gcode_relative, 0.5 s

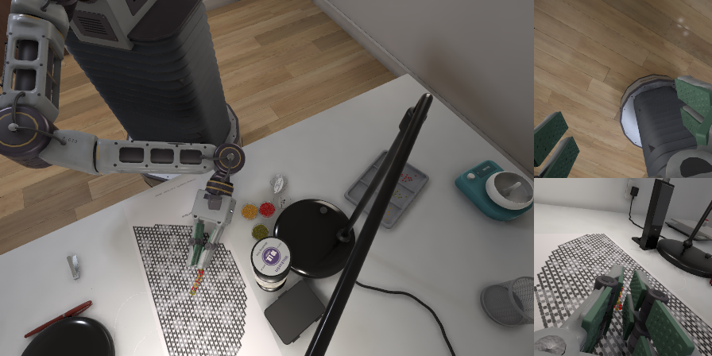R 527 -666 51, 2 -95 -31, -100 -2 -1, 11. L 466 141 233, 0 0 -100, 0 -100 0, 112. Camera 739 -772 691, -17 47 -87, 96 29 -4

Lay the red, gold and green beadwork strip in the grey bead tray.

T1 G91 G1 X-0.3 Y-12.5 Z23.7 A10.7 B0.2 C0.1 S10.5
